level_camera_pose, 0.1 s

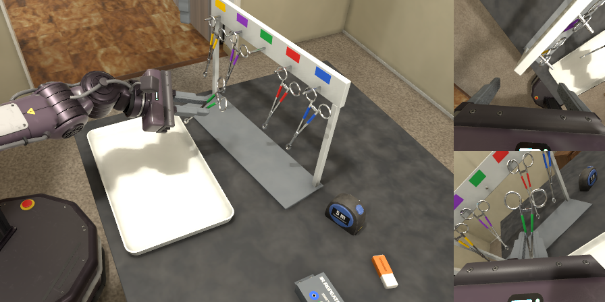R -35 545 669, 87 37 33, 12 50 -86, 14. L -59 444 899, 0 100 0, -28 0 -96, 110. Camera 702, 2 71 71, 100 -3 0
R491636417587537533512550414014 L485611475500600500472500404110

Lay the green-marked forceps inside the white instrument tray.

R488638415584548527497552415000
